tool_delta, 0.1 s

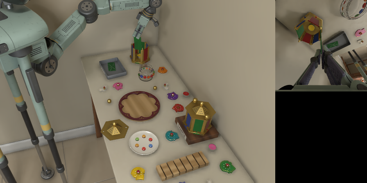R 9 794 1426, -38 92 8, -28 -3 -96, 2. Base. Camera 1775, 1 66 75, 100 -2 0

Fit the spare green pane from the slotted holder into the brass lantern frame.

R502500502500498500498 B500500500
